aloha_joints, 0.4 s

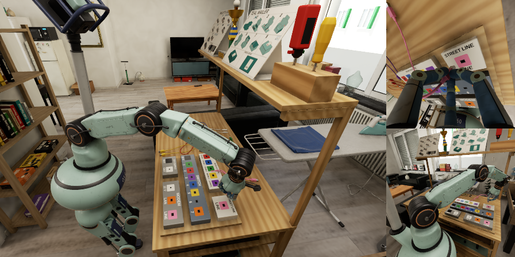R joints 29 62 47 19 76 113, 597 -257 943, 2 32 -95, -85 -49 -18, 5, tips 0 -13 145, 5 3 142, -11 7 145. Torso joints 315. Base. Camera 353 -772 1580, 14 85 -50, 99 -16 0
[0.513, 1.081, 0.824, 0.340, 1.331, 1.970, 0.03, 0.000, -0.013, 0.145, 0.005, 0.003, 0.142, -0.011, 0.007, 0.145, 0.315, 0.000, 0.000, 0.000]

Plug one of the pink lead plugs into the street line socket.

[0.535, 1.098, 0.824, 0.342, 1.340, 1.972, 0.00, 0.000, -0.005, 0.141, 0.004, 0.003, 0.142, 0.000, -0.005, 0.137, 0.315, 0.000, 0.000, 0.000]
